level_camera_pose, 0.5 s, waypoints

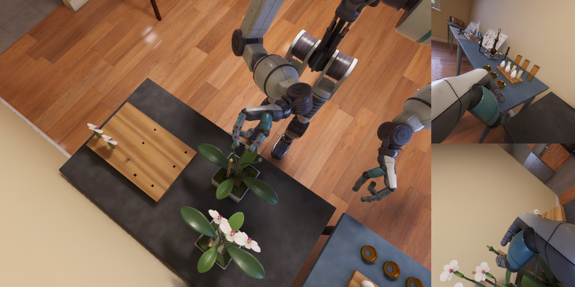R 89 761 254, -37 4 -93, -93 -2 37, 13, tips 21 35 153, 24 82 155, 8 54 93. L 562 1014 140, -65 62 -44, -55 1 84, 12, tips 21 -35 153, 23 -81 155, 9 -54 93. Base. Camera 1147, 0 95 32, 100 0 0
R522690314463504407407498537013t500500500i500500500m500500500 L640754285435562456445501584012t500500500i500500500m500500500 B500500500

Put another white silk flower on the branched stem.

R522687313463504407407500537012i498499499 L640753285434562456445501583012
